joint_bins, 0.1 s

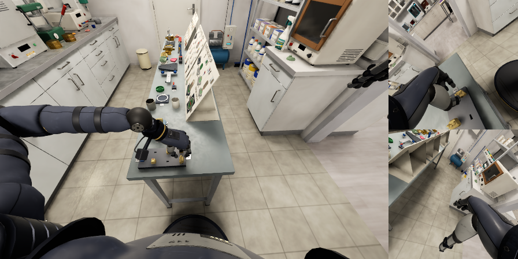R joints 8 104 28 117 -80 83 -147, 416 -375 348, 0 0 -100, 100 0 0, 96, tips 15 -12 123, 21 106 124, 4 106 125, -13 107 122, -28 104 102. L joints 88 55 -101 129 86 -44 -8, 374 87 64, 0 0 -100, -16 99 0, 12, tips 15 -28 124, 15 -67 126, 7 -43 74, -10 -40 66, -21 -39 60. Torso joints 701. Base. Head 6 50. Camera 127 8 528, 64 7 -77, 10 -99 0

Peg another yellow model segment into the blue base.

128 128 128 128 128 128 128 255 128 128 128 128 128 128 128 128 128 128 128 128 128 128 128 125 127 127 127 124 130 128 31 128 128 128 128 128 128 128 128 128 128 128 128 128 128 128 128 128 128 128 128 128
